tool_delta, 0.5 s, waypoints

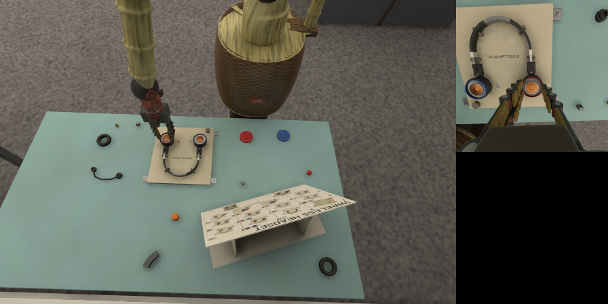R -241 824 508, 0 100 0, -100 0 2, 42. Base. Camera 887, 2 88 47, 100 -2 0

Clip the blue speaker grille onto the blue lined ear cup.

R483333481500500500529 B500500500
